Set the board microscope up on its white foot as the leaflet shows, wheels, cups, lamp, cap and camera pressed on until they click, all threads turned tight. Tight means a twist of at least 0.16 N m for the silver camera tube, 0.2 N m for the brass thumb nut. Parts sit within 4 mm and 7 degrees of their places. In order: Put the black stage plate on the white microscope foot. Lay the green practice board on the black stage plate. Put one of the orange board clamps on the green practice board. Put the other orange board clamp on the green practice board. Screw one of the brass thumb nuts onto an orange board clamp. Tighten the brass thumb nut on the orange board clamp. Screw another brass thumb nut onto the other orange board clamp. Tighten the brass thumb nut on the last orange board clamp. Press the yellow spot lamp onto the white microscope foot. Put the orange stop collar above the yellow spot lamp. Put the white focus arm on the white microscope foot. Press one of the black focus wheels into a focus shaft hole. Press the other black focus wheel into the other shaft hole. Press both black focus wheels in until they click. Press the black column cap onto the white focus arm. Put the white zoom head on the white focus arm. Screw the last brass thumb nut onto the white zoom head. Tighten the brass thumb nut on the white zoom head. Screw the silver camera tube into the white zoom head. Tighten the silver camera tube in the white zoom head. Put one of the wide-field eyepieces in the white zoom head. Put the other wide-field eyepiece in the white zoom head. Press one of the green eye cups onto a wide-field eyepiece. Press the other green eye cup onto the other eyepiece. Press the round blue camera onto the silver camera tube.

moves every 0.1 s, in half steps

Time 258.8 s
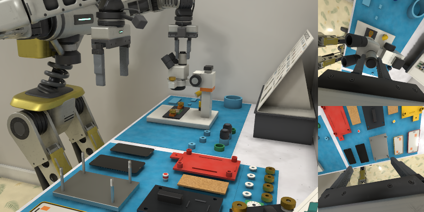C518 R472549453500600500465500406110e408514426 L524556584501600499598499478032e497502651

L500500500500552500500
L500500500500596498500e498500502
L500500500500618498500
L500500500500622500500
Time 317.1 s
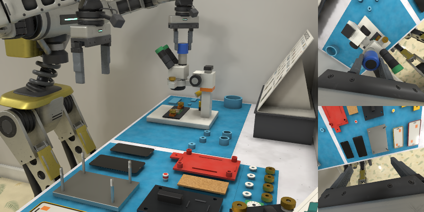C518 R459549458500600500465500406110e395514431 L524548584501600500401501484042e489498647

L500520500
L500524500
L500530500
L502534500
L502538502
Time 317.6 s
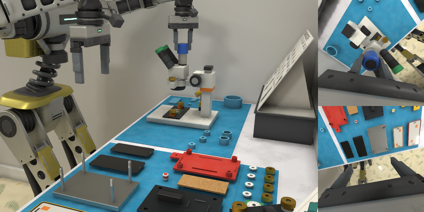C518 R459549458501600500465500406110e395514431 L524548584502600500401502484042e489499647

hold
hold
L500528500
L500518500
L500510500
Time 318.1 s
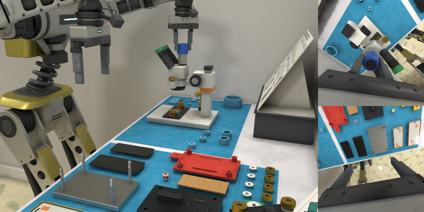C518 R459549458500600500465500406110e395514431 L524548584501600500401501484042e489499647

L500502500500500502511
hold
L500500500
hold
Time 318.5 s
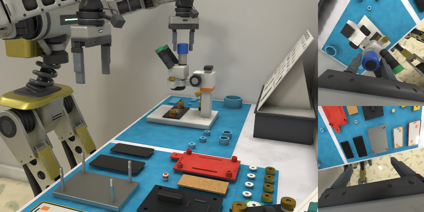C518 R459549458500600500465500406110e395514431 L524548584501600500401500484053e489499647

L500494500
L500476500
L497454506
L488438526e481478517
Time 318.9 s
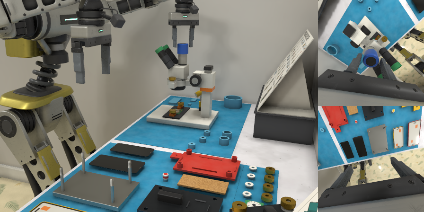C518 R459549458500600500465500406110e395514431 L523543584501600500401501484053e489497647

L476432549
L469432570
L466436578
L470452564
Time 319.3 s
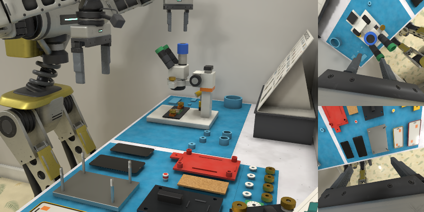C518 R459549458500600500465500406110e395514431 L517529597501600499401501484053e481496656

L479468543
L491484521
hold
hold
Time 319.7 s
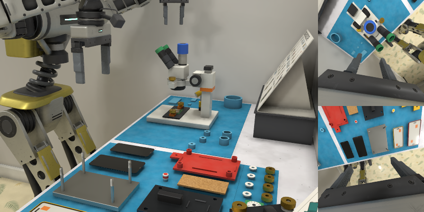C518 R459549458500600500465500406110e395514431 L515525603501600499401501484053e478496660

hold
hold
hold
hold
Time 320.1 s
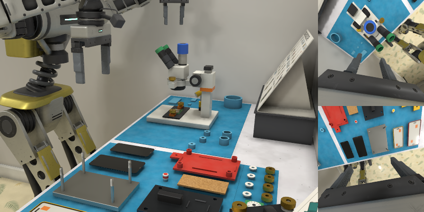C518 R459549458500600500465500406110e395514431 L515525603501600499401500484053e478496660

hold
hold
hold
hold
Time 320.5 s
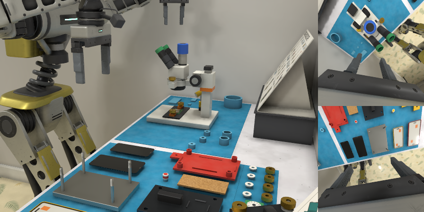C518 R459549458500600500465500406110e395514431 L515525603501600500401500484053e478496660

done
